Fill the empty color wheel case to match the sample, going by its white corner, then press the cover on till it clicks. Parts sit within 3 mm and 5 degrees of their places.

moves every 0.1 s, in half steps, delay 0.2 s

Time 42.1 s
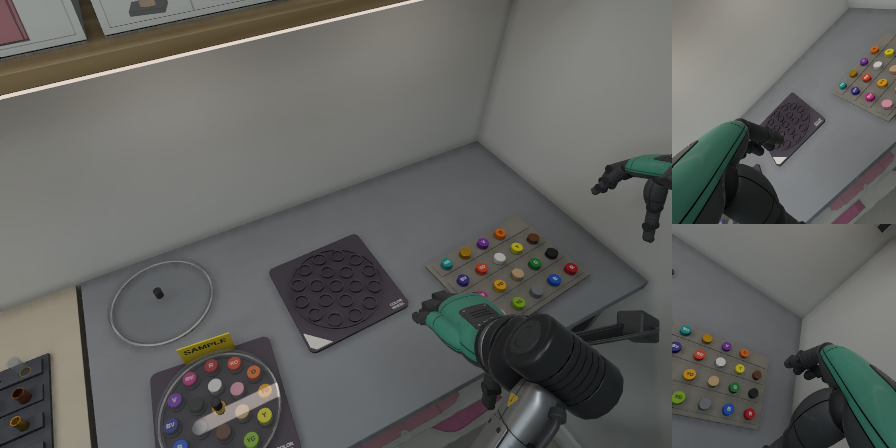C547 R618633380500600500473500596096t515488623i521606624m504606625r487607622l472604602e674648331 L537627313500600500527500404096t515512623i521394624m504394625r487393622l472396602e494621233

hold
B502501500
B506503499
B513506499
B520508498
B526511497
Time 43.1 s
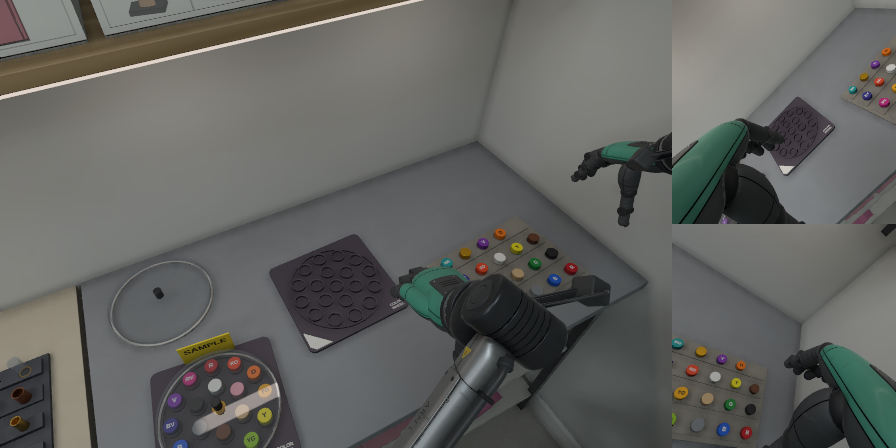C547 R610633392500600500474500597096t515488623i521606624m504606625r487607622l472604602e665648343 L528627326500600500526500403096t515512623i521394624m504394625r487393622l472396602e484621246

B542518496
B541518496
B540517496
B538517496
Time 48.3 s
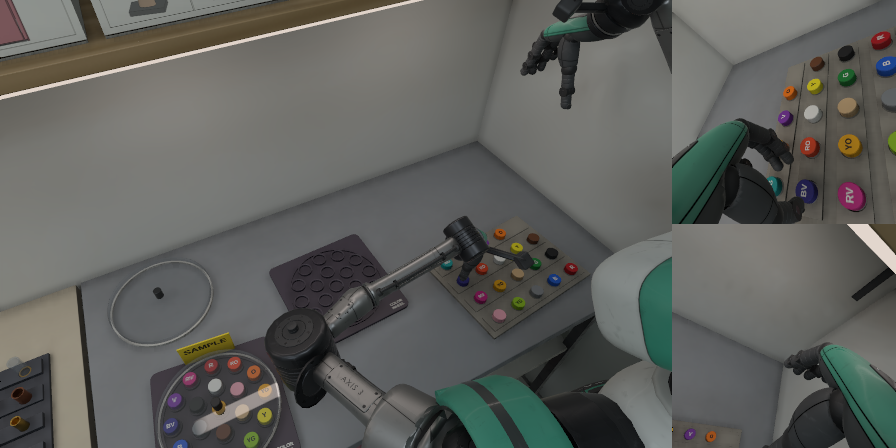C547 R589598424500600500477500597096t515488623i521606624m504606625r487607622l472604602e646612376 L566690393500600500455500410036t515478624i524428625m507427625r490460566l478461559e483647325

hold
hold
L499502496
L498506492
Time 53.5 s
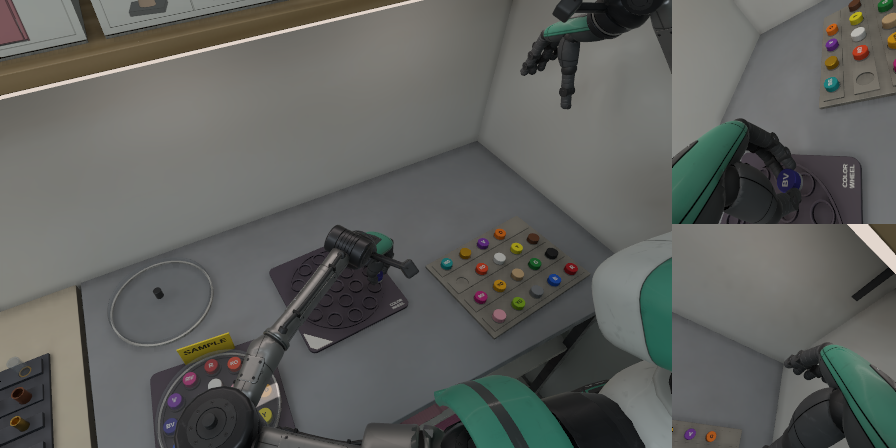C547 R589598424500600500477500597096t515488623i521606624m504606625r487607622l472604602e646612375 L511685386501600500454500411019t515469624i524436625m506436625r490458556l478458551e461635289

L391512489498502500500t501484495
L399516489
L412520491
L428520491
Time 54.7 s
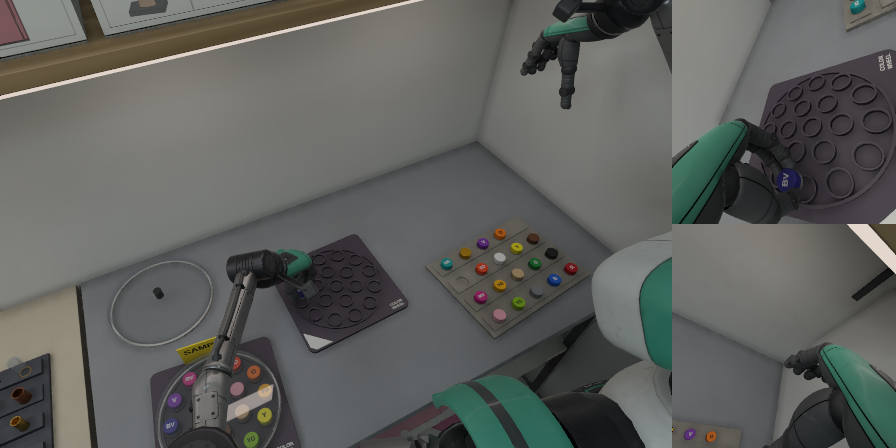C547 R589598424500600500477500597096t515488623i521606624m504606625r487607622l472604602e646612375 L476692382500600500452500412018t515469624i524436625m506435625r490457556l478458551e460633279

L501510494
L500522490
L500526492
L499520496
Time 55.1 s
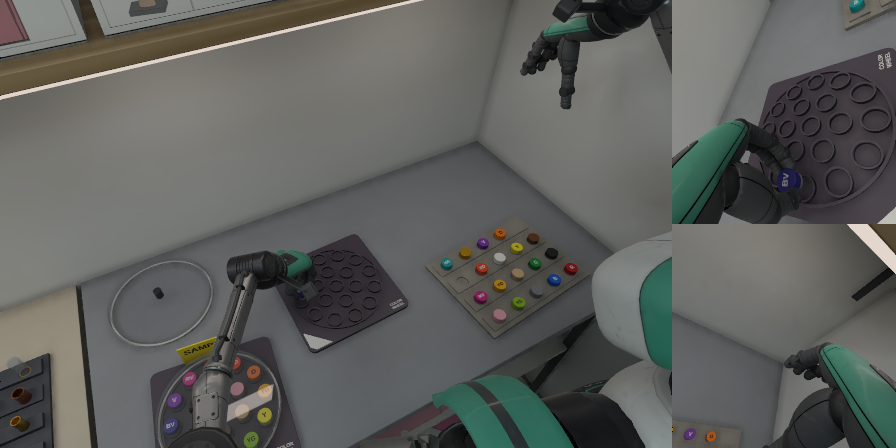C547 R589598424500600500477500597096t515488623i521606624m504606625r487607622l472604602e646612375 L476694382500600500452500412018t515469624i524436625m506435625r490457556l478458551e460633278

L500514500
L500510500
hold
hold
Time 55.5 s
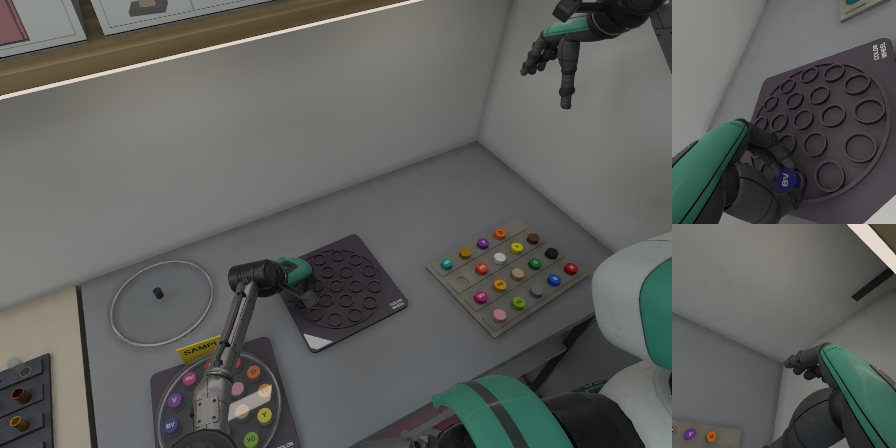C547 R589598424500600500477500597096t515488623i521606624m504606625r487607622l472604602e646612375 L476698381500600500452500412018t516469624i524436625m506435625r490457556l478458551e460634279

Lt500488497i499505499m500506498
L500502500t500496499i500502499m500502499
Lt500501500i500499500m500499500
Lt500501500
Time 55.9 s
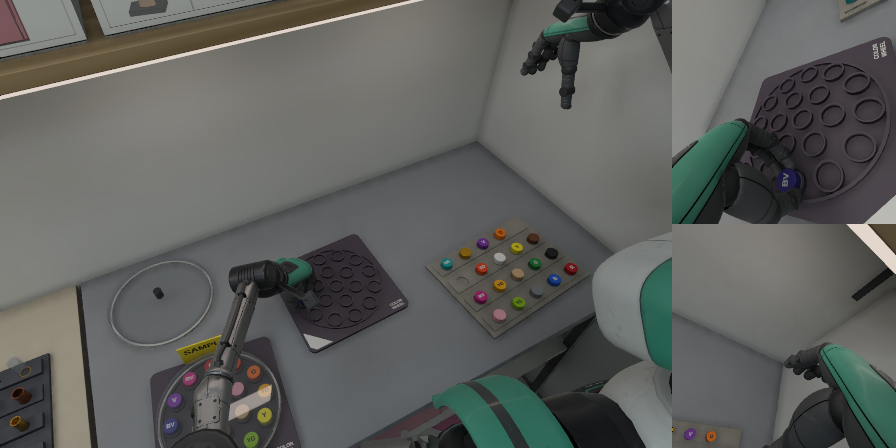C547 R589598424500600500477500597096t515488623i521606624m504606625r487607622l472604602e646612375 L476698381500600500452500412019t515470624i524436625m506435625r490457556l478458551e460634279

Lt500501499i500498500m500498500
Lt500501500i500497500m500497501
Lt500503500i500496500m500495501
Lt500503500m500494501
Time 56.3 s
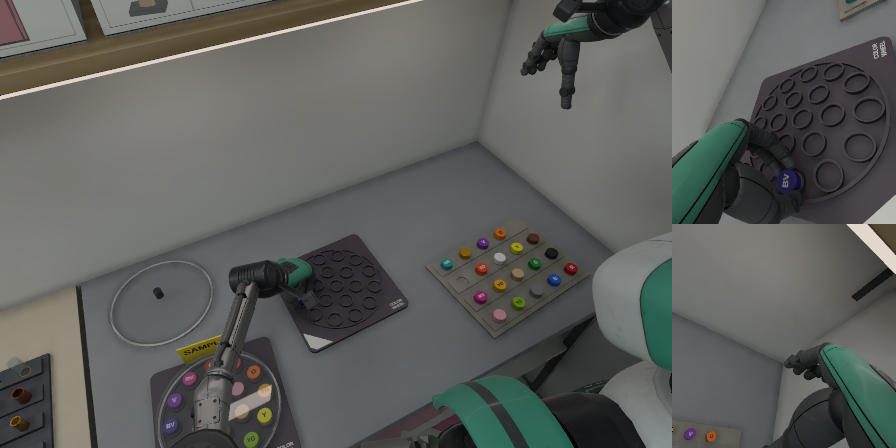C547 R589598424500600500477500597096t515488623i521606624m504606625r487607622l472604602e646612375 L476698381500600500452500412023t515472624i524434625m506435624r490457556l478458551e460634279

Lt500502500m500493501
Lt500501500i500499500m500497500r500501502l500501501
Lt500501500m500501500r500501504
Ll501502505
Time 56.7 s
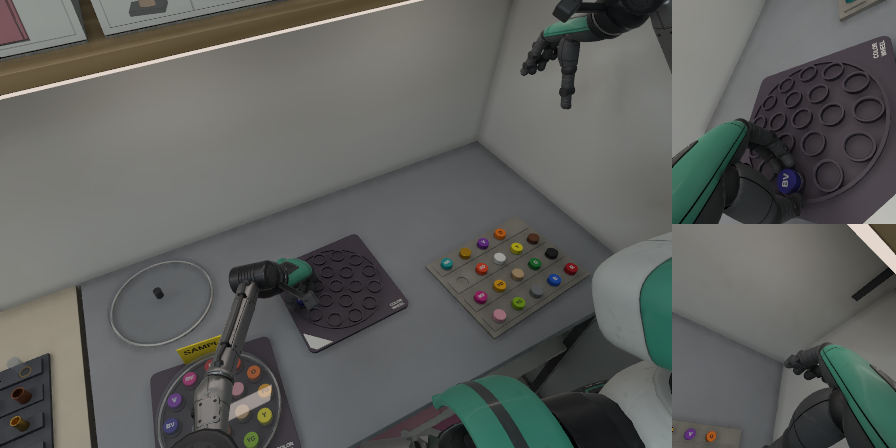C547 R589598424500600500477500597096t515488623i521606624m504606625r487607622l472604602e646612375 L476698381500600500452500412030t515475624i524431625m506428625r490458556l478459551e460634279

Lt500501500r500501506
Ll500501503
Lm501500500r500501505l500500502
L500496498r500500502l500500502
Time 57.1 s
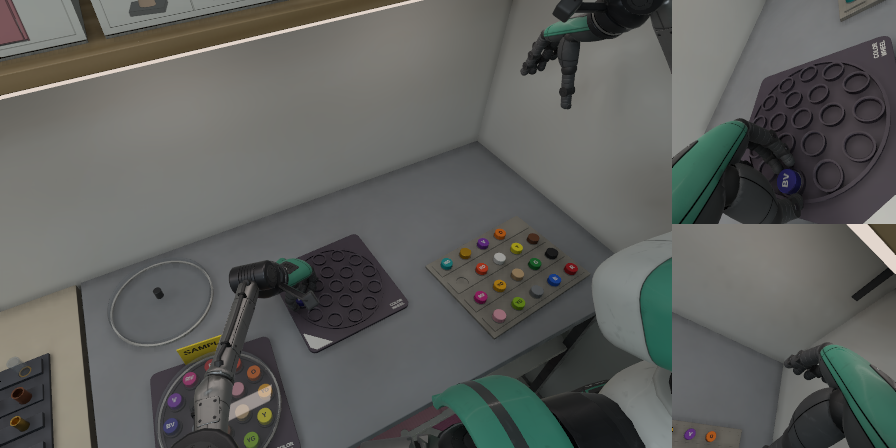C547 R589598424500600500477500597096t515488623i521606624m504606625r487607622l472604602e646612375 L476698381500600500452500412030t515476624i524431625m506430625r490459563l479461556e460634279

L502490498r500500502
L502474498l500500502
L508462500
L531456501
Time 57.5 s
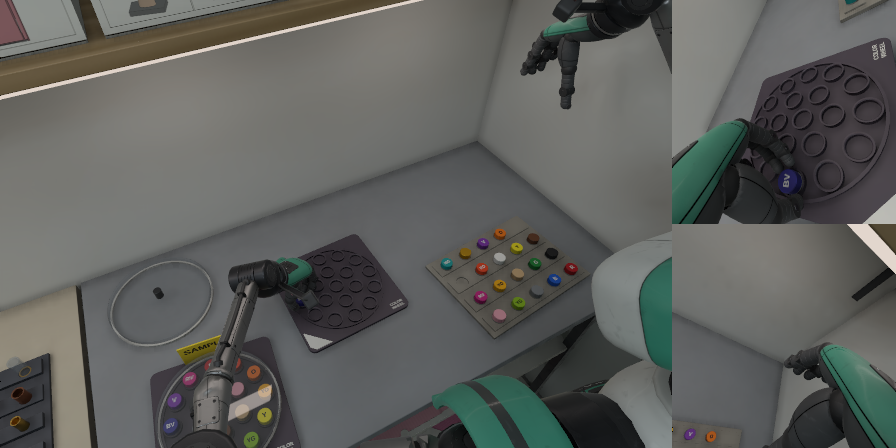C547 R589598424500600500477500597096t515488623i521606624m504606625r487607622l472604602e646612375 L476696381500600500452500412030t515476624i524431625m507430625r490459566l478461558e460634278

L561460505t500502500i500498500m500498500
L590466507e499490513
L606474507e500498518
L612480508502498500500
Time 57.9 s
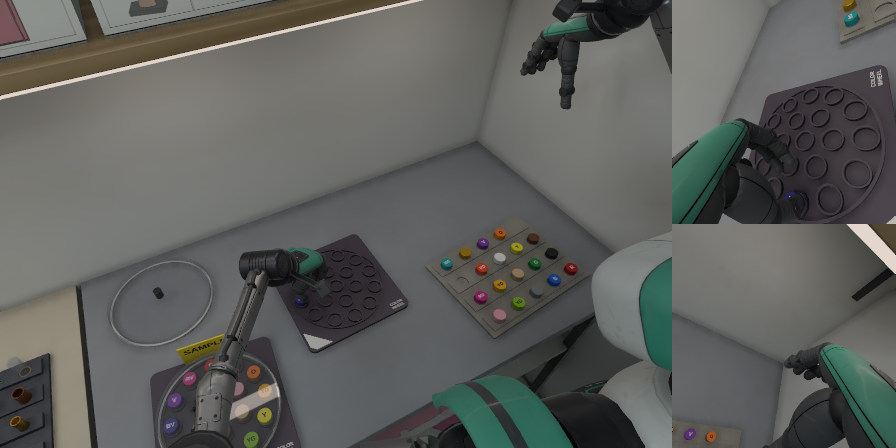C547 R589598424500600500477500597096t515488623i521606624m504606625r487607622l472604602e646612375 L487688382500600500452500412033t515477624i524429625m507429625r490460566l478461559e460632279

L614486508
L616490507
L616492507
L616494507
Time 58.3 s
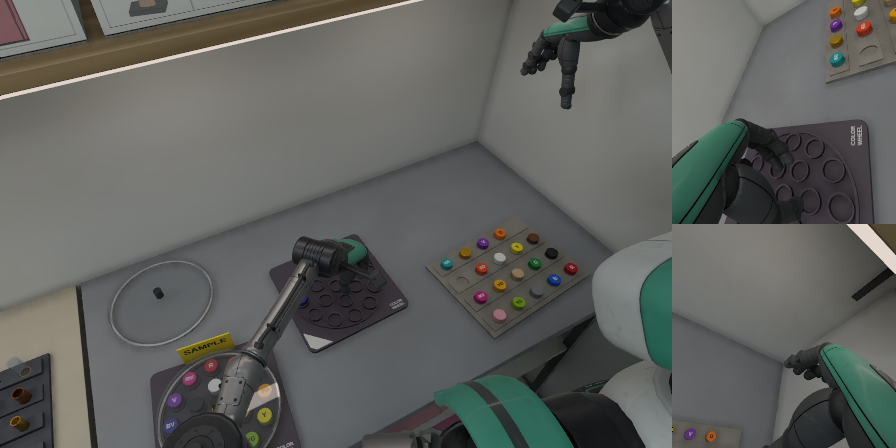C547 R589598424500600500477500597096t515488623i521606624m504606625r487607622l472604602e646612375 L509685383500600500453500412034t515477624i524429625m507428625r490460566l478461559e461634286

L614496508e519520568
L616498507500498498500e525520574
L616500507
L616500507
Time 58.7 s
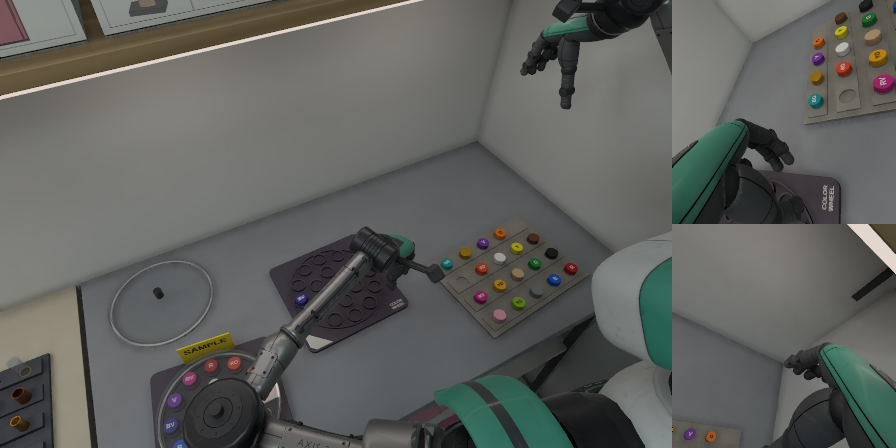C547 R589598424500600500477500597096t515488623i521606624m504606625r487607622l472604602e646612375 L533684384500600500453500412034t515478624i524429625m507428625r490460566l478461559e464639299

L614500508
L614502508
L614504508
L616504507500498500500e571516579
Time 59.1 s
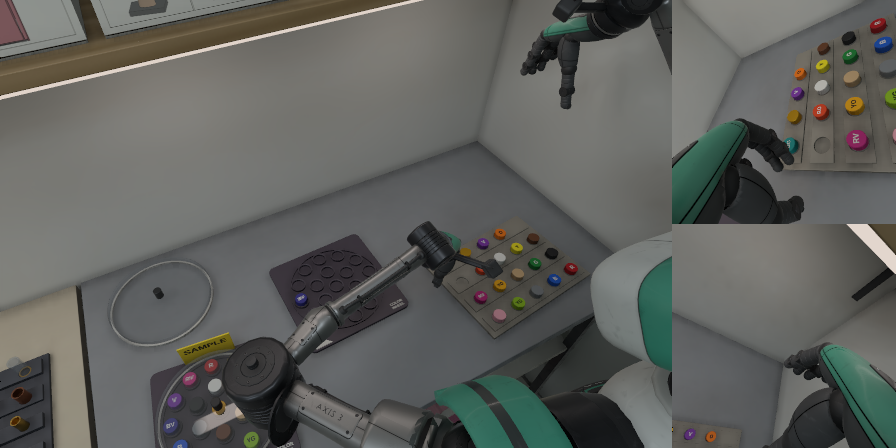C547 R589598424500600500477500597096t515488623i521606624m504606625r487607622l472604602e645612376 L556684386500600500454500411034t515478624i524429625m507428625r490460566l478461559e474645316

L616506507e576512575
L614506508502498500500e583512570
L614512506e587516563
L614512508e592512556
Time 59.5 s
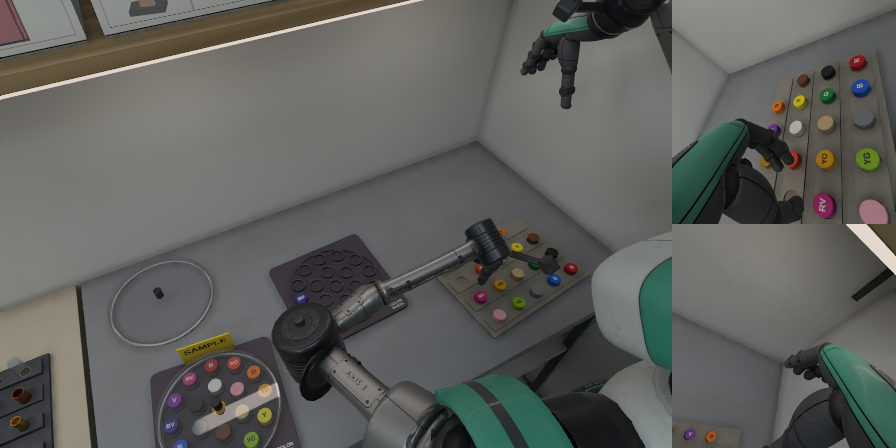C547 R589598424500600500477500597096t515488623i521606624m504606625r487607622l472604602e645612376 L579686387500600499455500411034t515478624i524429625m507428625r490460566l478461559e489648331

L612512506
L604514506
L591516505
L575516504
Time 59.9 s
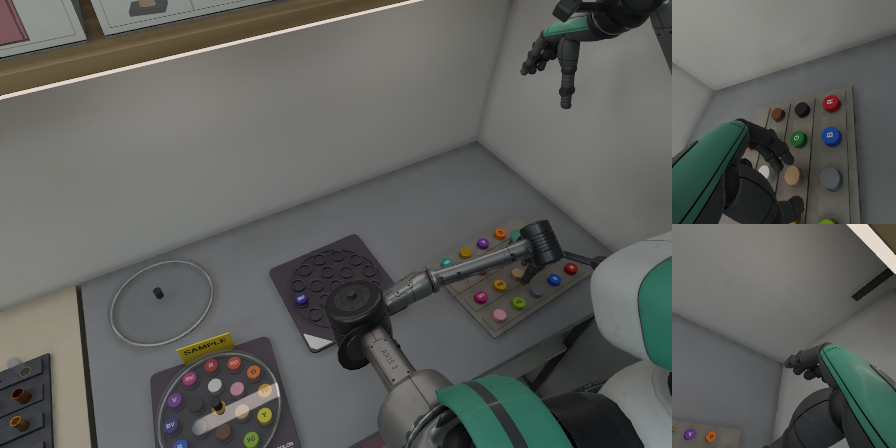C547 R589598424500600500477500597096t515488623i521606624m504606625r487607622l472604602e645612376 L602688388500600500455500411034t515478624i524429625m507428625r490460566l478461559e508650341

L558516504
L539512502
L523510501500498500500
L510506500
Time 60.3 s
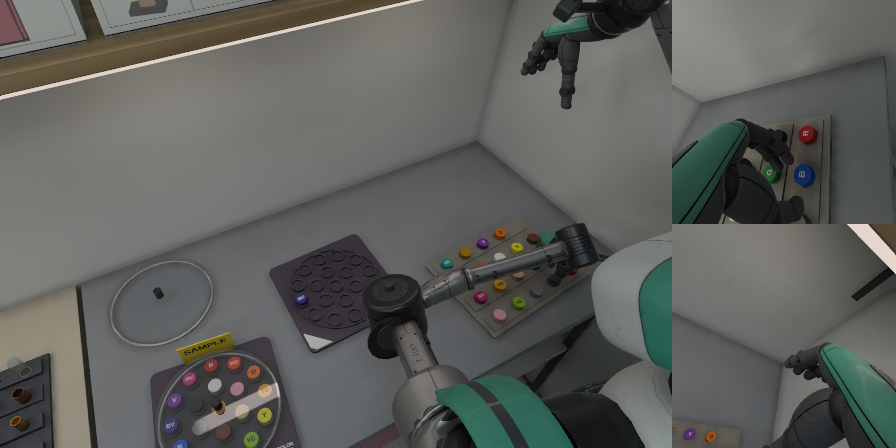C547 R589598424500600500477500597096t515488623i521606624m504606625r487607622l472604602e645612376 L614691389500600500455500411034t515478624i524429625m507428625r490460566l478461559e520652344

hold
hold
hold
L500512500
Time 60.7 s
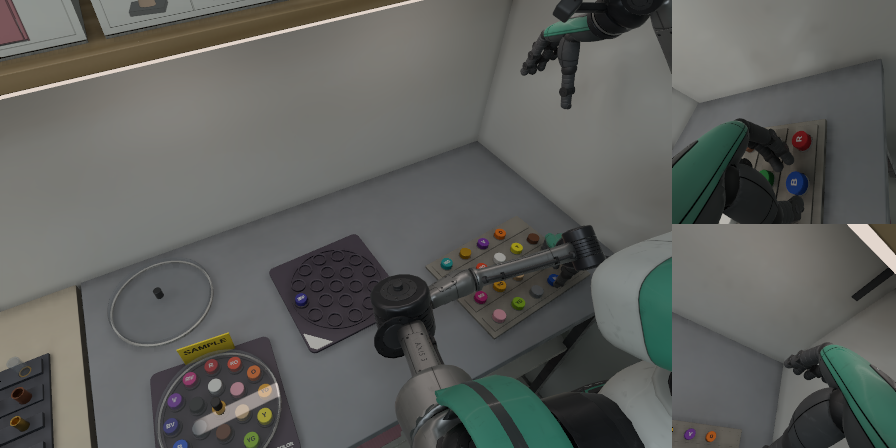C547 R589598424500600500477500597096t515488623i521606624m504606625r487607622l472604602e645612376 L616692389500600500456500410034t515478624i524429625m507428625r490460566l478461559e522652344

L500524502
L500526502
L500516502t500498500i500503500m500503500e498500498
L500510500t500496500i500505500m500508500
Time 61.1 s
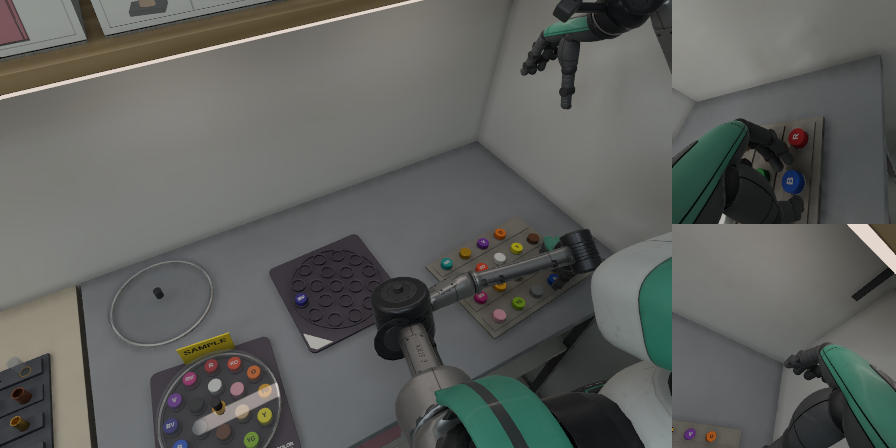C547 R589598424500600500477500597096t515488623i521606624m504606625r487607622l472604602e645612376 L616696389500600500456500410034t515478624i524429625m507428625r490460566l478461559e522654343

Lt500496500m500505500
Lt500496500i500505500m500505500
Lt500497500i500505500m500504500
Lt500497500m500501500
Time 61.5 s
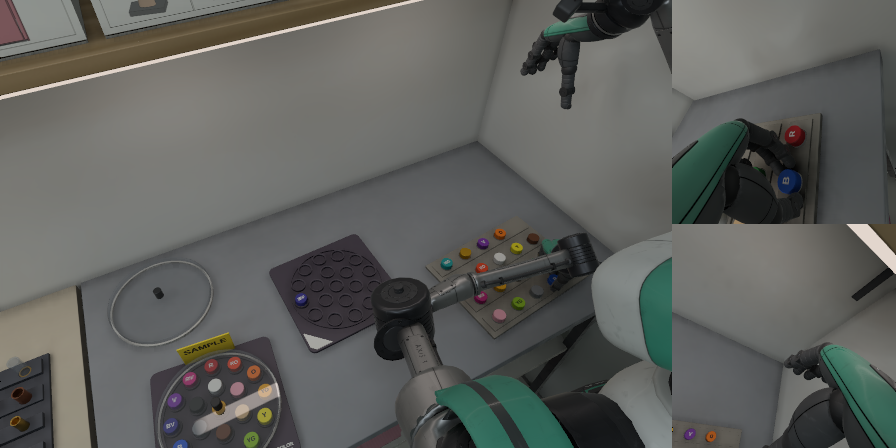C547 R589598424500600500477500597096t515488623i521606624m504606625r487607622l472604602e646612375 L616697390500600500456500410025t515473624i524434625m507434625r490460566l478461559e522653343

Lt500497500
Lm499503499
L500496498t501492498i499505499m499507498r500500498l501500499
L498480498t501487496i498508498m499509497r500500497l501500497
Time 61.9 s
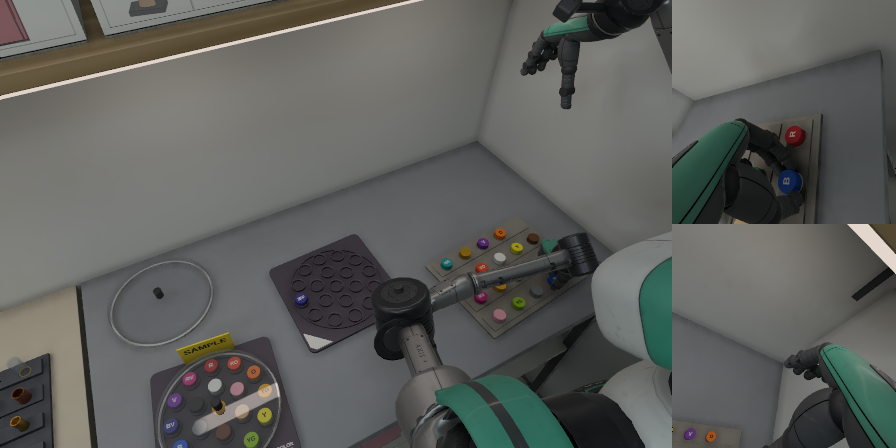C547 R589598424500600500477500597096t515488623i521606624m504606625r487607622l472604602e646612375 L616697390500600500456500410021t515472624i524436626m507435626r490460566l478461559e522653343

L491464498t501487496m500508497
L466454495t501486496i499509497m500509497r500500497
L437456491t501485496r500500497l501499498
L407464488t501484496l501499498
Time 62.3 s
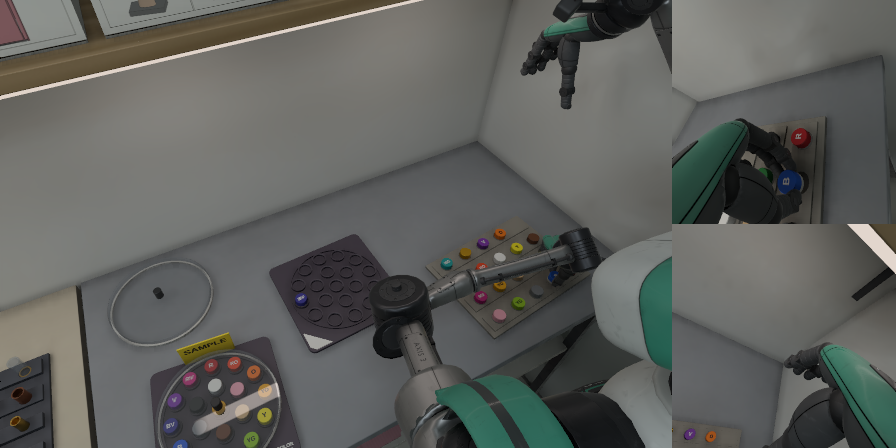C547 R589598424500600500477500597096t515488623i521606624m504606625r487607622l472604602e646612375 L613691389500600500456500410019t515471624i524438625m506437625r490460563l479461556e519651343

L392474485t501483495r500500497l500500498e399486469
L384482485500502500500l500500498
L382484485r499500497l500500498
L382488483
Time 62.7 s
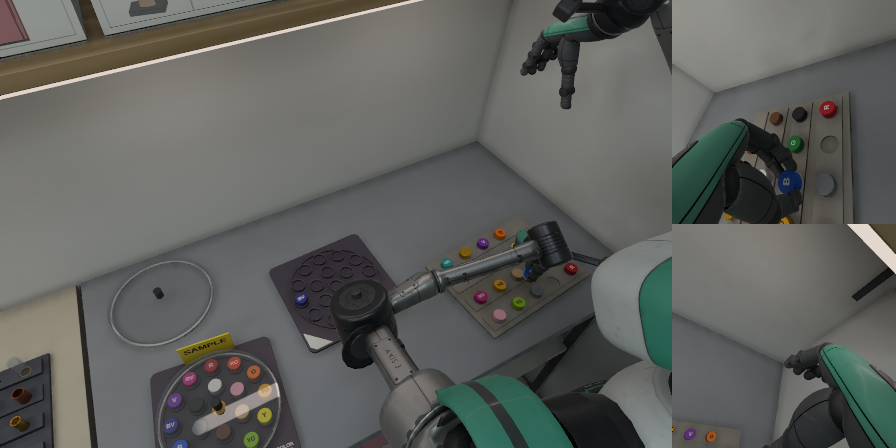C547 R589598424500600500477500597096t515488623i521606624m504606625r487607622l472604602e645613376 L593686387500600501455501410018t515471624i524438625m506437625r491460559l479460554e500649338

L380492483
L382496483r500499499l500499499e411480423
L382498485e418474418
L382498485
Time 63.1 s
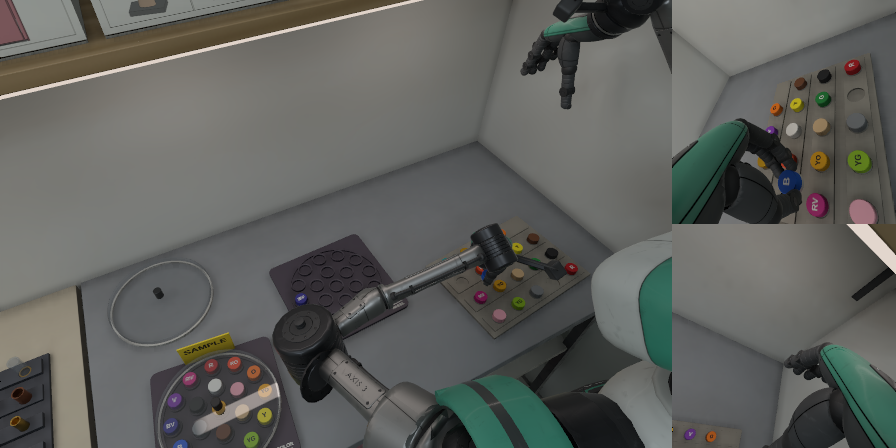C547 R589598424500600500477500597096t515488623i521606624m504606625r487607622l472604602e646612376 L569684384501600501455501411018t515471624i524438625m506437625r490460558l479460552e481647323

L382498483t500483495r500499499l500499499
L382500483498502500500
L382502485
L382504485r500498499
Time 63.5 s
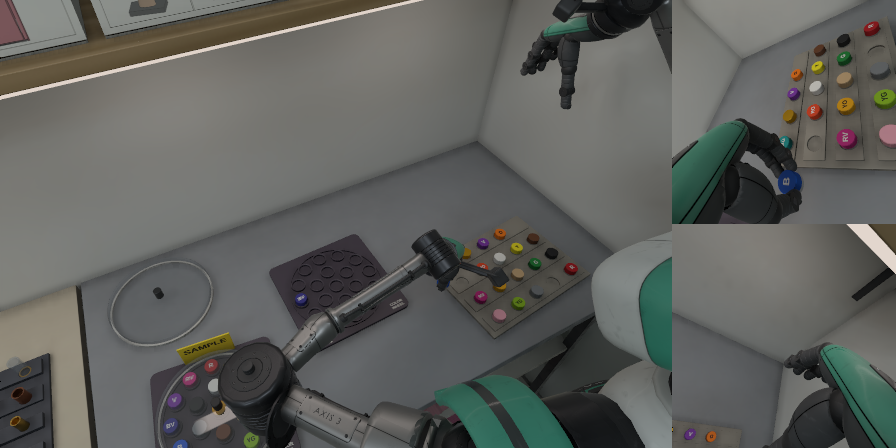C547 R589598424500600500477500597096t515488623i521606624m504606625r487607622l472604602e646612375 L545684381501600500455501411018t515471624i524438625m506437626r490458557l478458551e467642305

L382504485500500502500
L382506483
L382508483500502500500
L384512483
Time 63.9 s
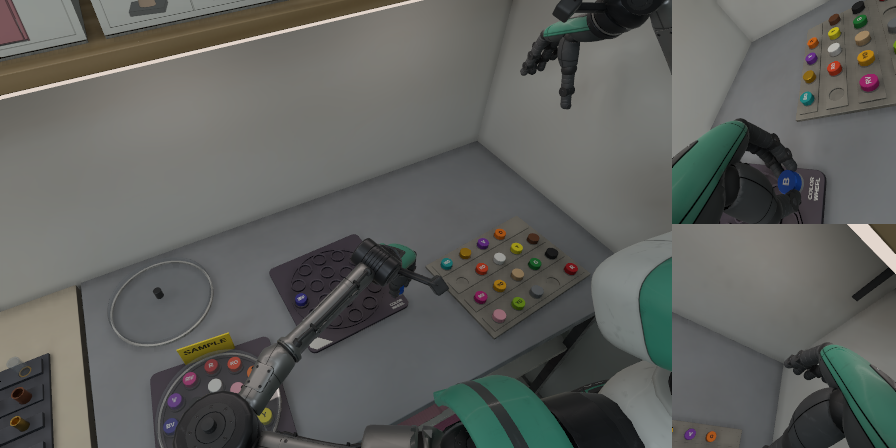C547 R589598424500600500477500597096t515488623i521606624m504606625r487607622l472604602e646612375 L521685378500600501454501411018t515471624i524439625m506437626r490457556l478458551e461635286

L386512484
L393514487
L403516487498500502500
L422518489
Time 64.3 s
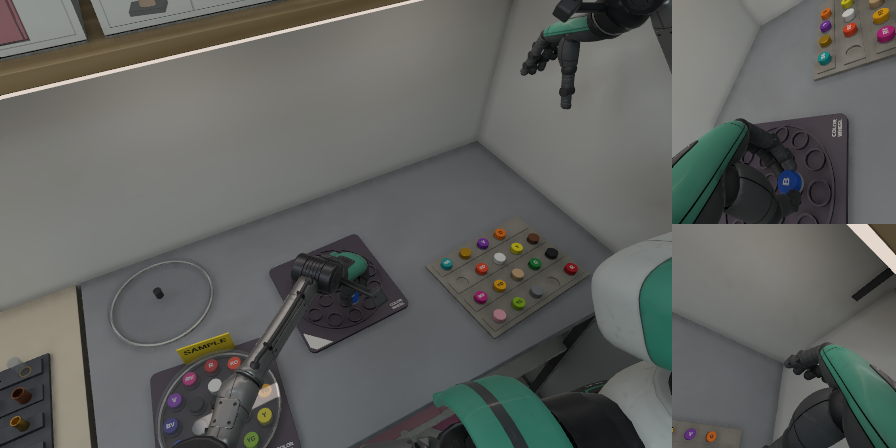C547 R589598424500600500477500597096t515488623i521606624m504606625r487607622l472604602e646612375 L498687375501600501454501411018t515471624i524439625m506437626r490457556l478458551e460630274

L439516491
L458514495
L474510495
L489506498
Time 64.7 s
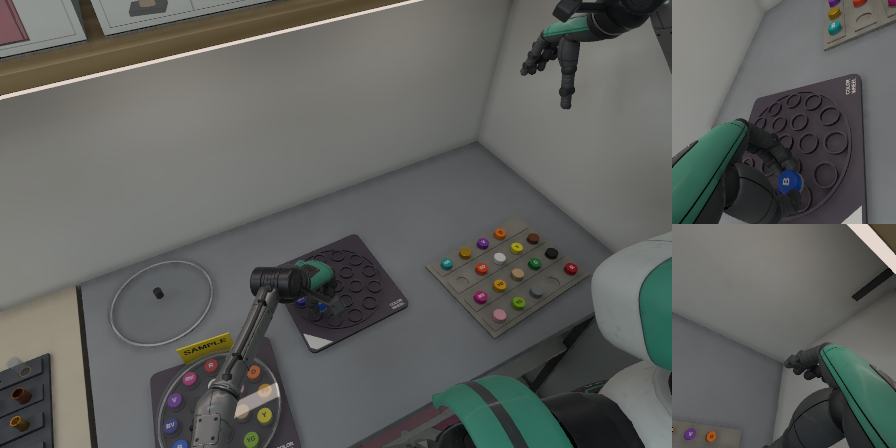C547 R589598424500600500477500597096t515488623i521606624m504606625r487607622l472604602e646612375 L485691373500600500454500411018t515471624i524439625m506437626r490457556l478458551e460628270

L498502498500502500500
L500500500
hold
hold
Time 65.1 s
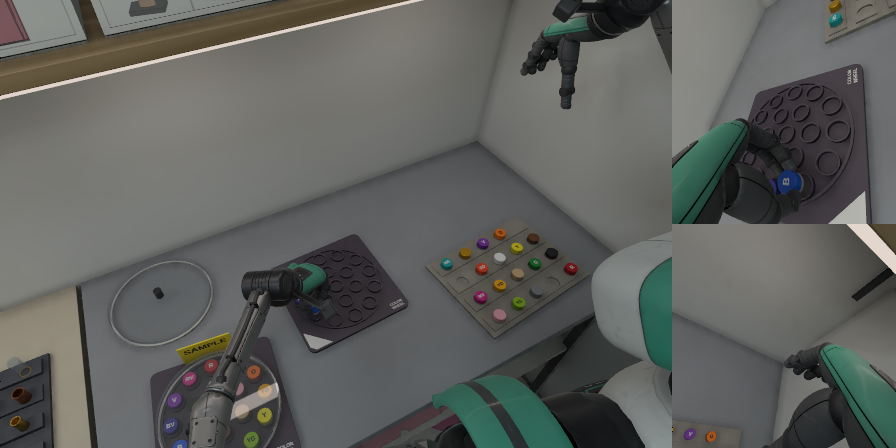C547 R589598424500600500477500597096t515488623i521606624m504606625r487607622l472604602e646612375 L483692373500600500453500412018t515471624i524439625m506437626r490457556l478458551e460628270

L502512502
L505522503
L502526502
L500520500
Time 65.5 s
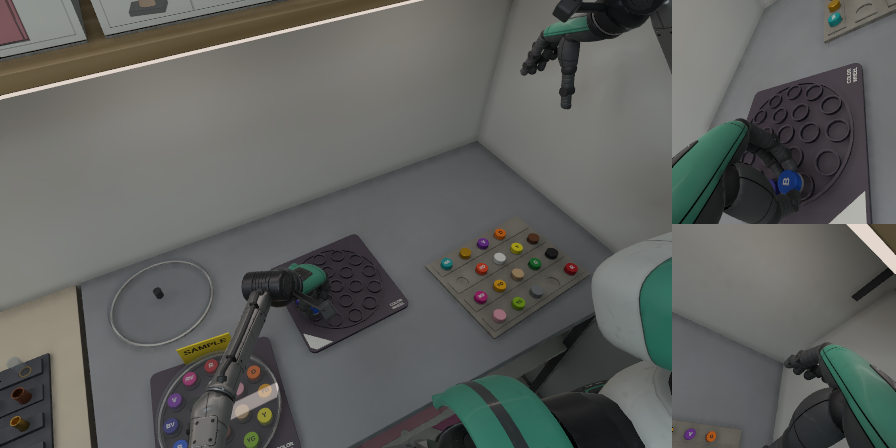C547 R589598424500600500477500597096t515488623i521606624m504606625r487607622l472604602e646612375 L484694373500600500453500412018t515471624i524439625m506437626r490457556l478458551e460629271

L500514500
L500510500
L500506500
L502504500t501487496i498506498m500507497
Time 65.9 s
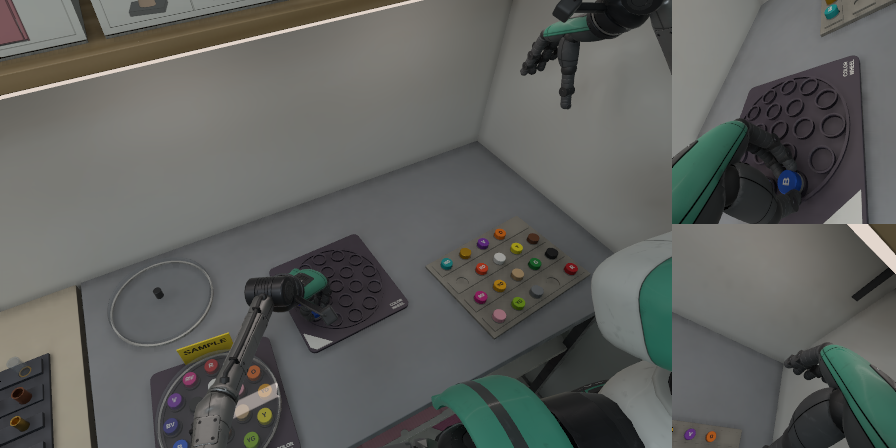C547 R589598424500600500477500597096t515488623i521606624m504606625r487607622l472604602e646612375 L484697373500600500453500412018t515471624i524439625m506437626r490457556l478458551e460630272

Lt500496499i499502499m500502499
Lt500501500i500499500m500499500
Lt500501500i501499500m500498500
Lt500501500i500498500m500498500
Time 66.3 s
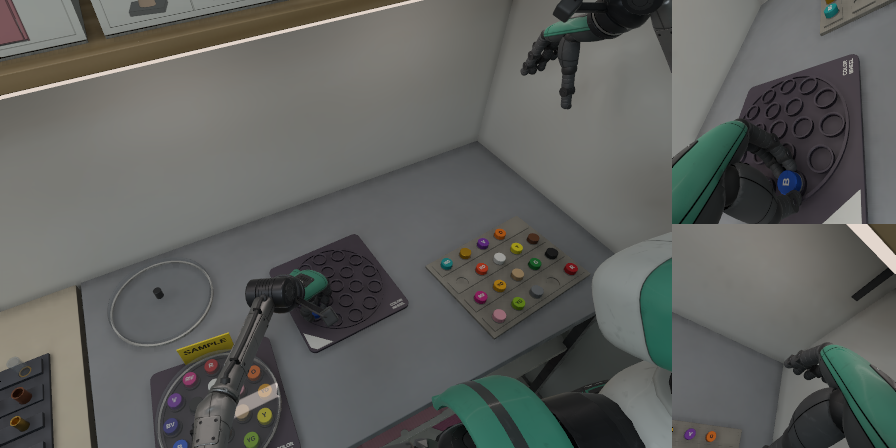C547 R589598424500600500477500597096t515488623i521606624m504606625r487607622l472604602e646612375 L484698373500600500453500412020t515472624i524438625m506437625r490457556l478458551e460630272

Lt500502500i500497500m500497501
Lt500505500i500493500m500493501r500501501l500501501
Lm500493501r500501502
Lt500502500i500496500m500492501r500502506l501502505
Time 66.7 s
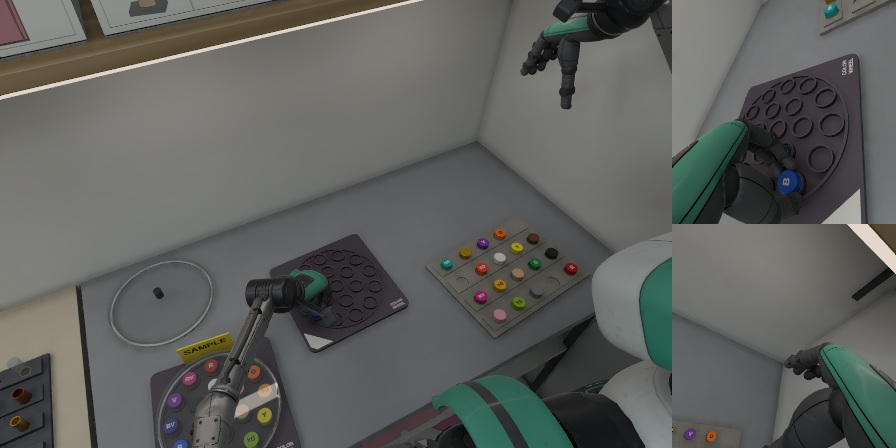C547 R589598424500600500477500597096t515488623i521606624m504606625r487607622l472604602e646612375 L484698373500600500453500412026t515475624i524434625m506435625r490457556l478458551e460630272

Li499499500m500498500r500501504l501501504
Lr500502506l500500504
L500498500m500502499r500501505l500501504
Lm500502500l500501504
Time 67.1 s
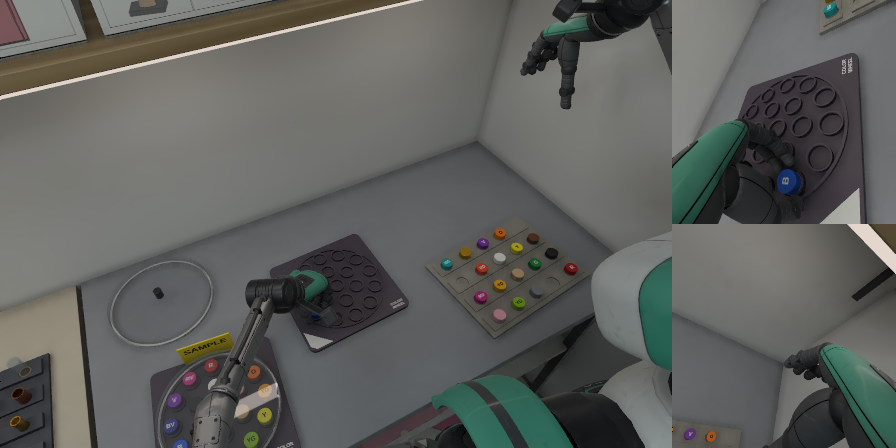C547 R589598424500600500477500597096t515488623i521606624m504606625r487607622l472604602e646612375 L484698373500600500453500412033t515477624i524430625m506429626r490459561l478460555e460630272

hold
L500498500
L500496500r500500501
L500490500
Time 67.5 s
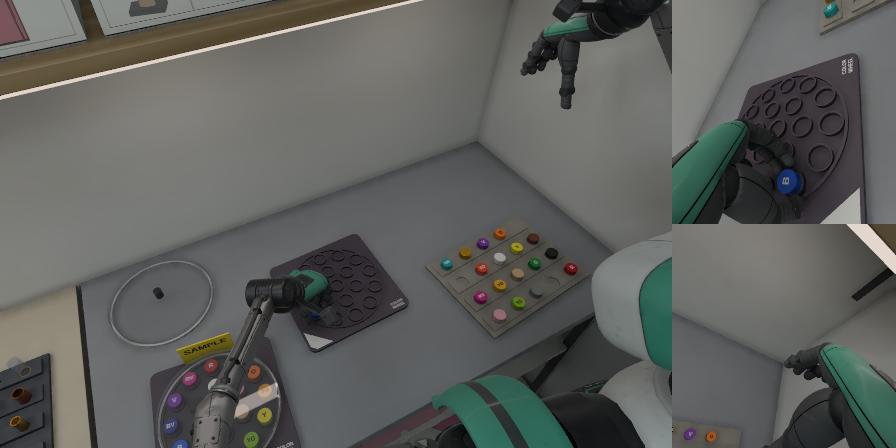C547 R589598424500600500477500597096t515488623i521606624m504606625r487607622l472604602e646612375 L484698373500600500453500412032t515477624i524430625m506430626r490460565l478461559e460630272

L502474500
L507460503
L529452512
L557454524t500501500i500499500m500498500
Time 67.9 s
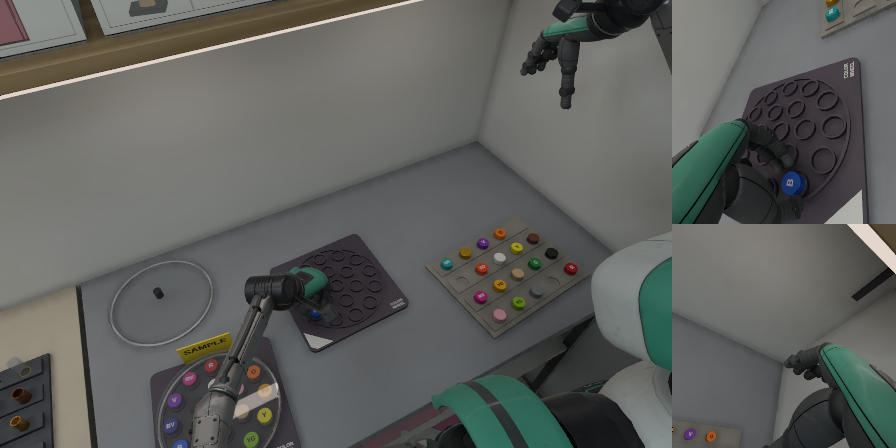C547 R589598424500600500477500597096t515488623i521606624m504606625r487607622l472604602e646612375 L484693374500600500453500412032t515477624i524430625m506430626r490460566l478461559e460629271

L584464537e500514545
L598474544500498500500e502516563
L607482548i500499500e506524574
L609488548e512530581
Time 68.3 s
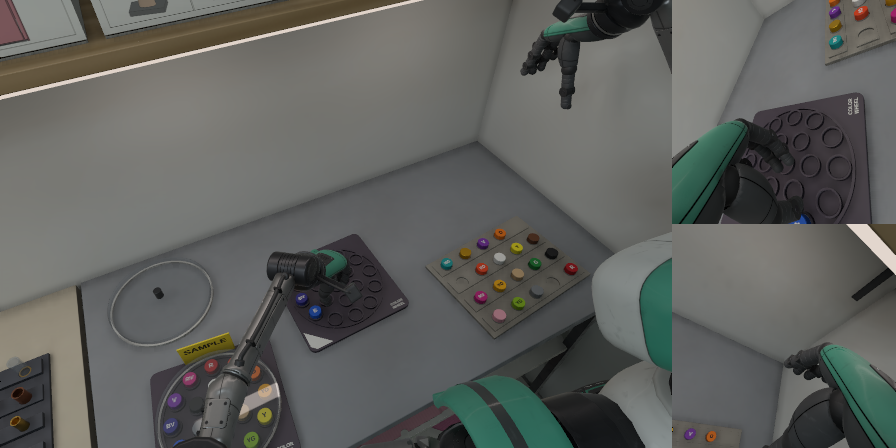C547 R589598424500600500477500597096t515488623i521606624m504606625r487607622l472604602e646612375 L499686380500600500453500412034t514478624i524429625m506429626r490460566l478461559e460631279

L609490550e519530586
L609494548e526528591
L609498548502498500500e532526589
L609502548e541524591
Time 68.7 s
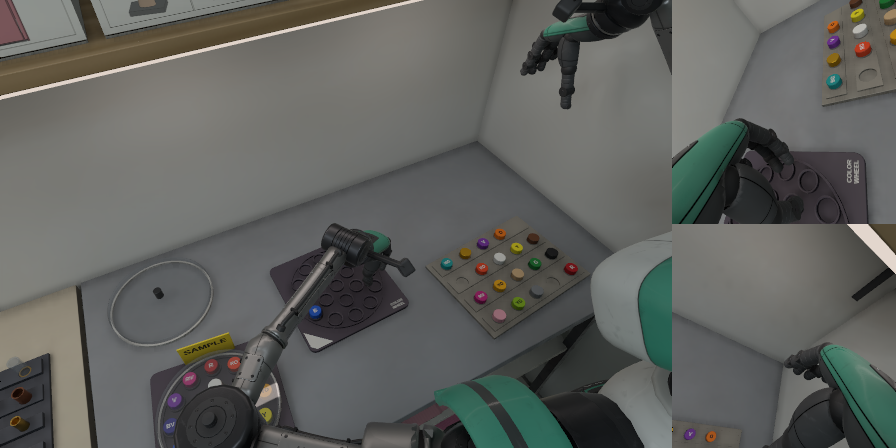C547 R589598424500600500477500597096t515488623i521606624m504606625r487607622l472604602e646612375 L521684390500600500453500411034t514478624i524429625m506429626r490460566l478461559e464637297

L609502550
L609504548
L607506548
L607506548500498500500
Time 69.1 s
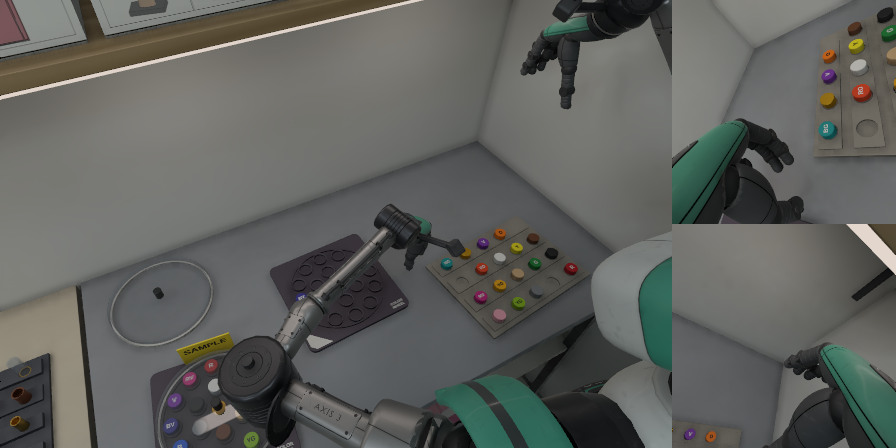C547 R589598424500600500477500597096t515488623i521606624m504606625r487607622l472604602e646612375 L543685399500600500454500411034t514478624i524429625m506429626r490460566l478461559e473642315

L607510548e576510577
L606514546e579506571
L598518544e576506559
L588520538
